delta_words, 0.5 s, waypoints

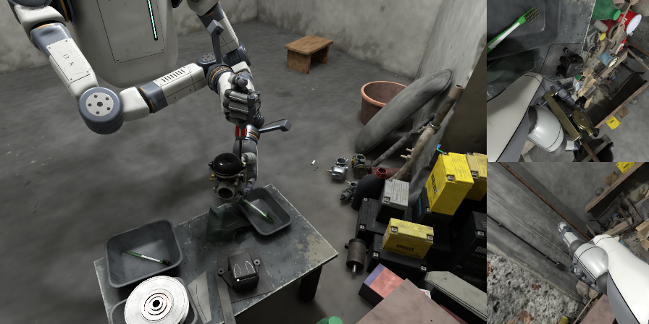R 49 296 531, 90 4 -43, -43 -1 -90, 0, tips 66 95 80, 22 44 72, 5 43 73, -11 39 71, -29 49 75. L -20 515 540, -31 -26 -92, -11 -95 30, 51, tips 12 -12 125, 23 -70 125, 5 -87 126, -17 -84 122, -26 -76 109. Camera 916, -1 64 77, 100 2 0

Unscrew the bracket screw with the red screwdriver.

R left 3 down 2 away 50 ccw 42t498501500i500501497m500502497r500500496l500500499 L left 6 up 2 away 3 cw 21 close 15t501471495i498512498m499515498r505505499l497502501
